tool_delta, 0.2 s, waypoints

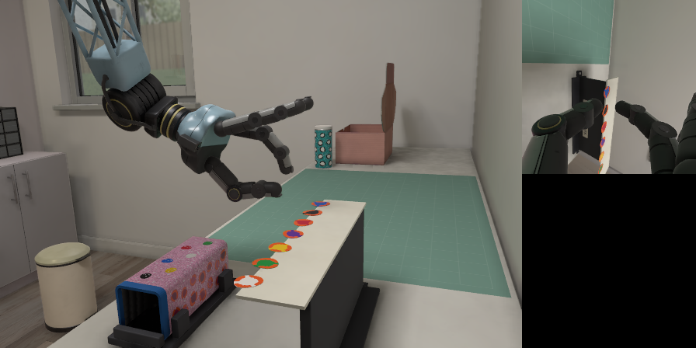R 17 156 693, 85 45 -26, 43 -89 -14, 19, tips 0 -22 176, 30 122 159, 0 20 178, -30 122 159. Camera 341, -1 22 98, 100 4 0

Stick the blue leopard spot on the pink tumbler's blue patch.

R501494517494495502501t500500500i500503497m500500500r500503497
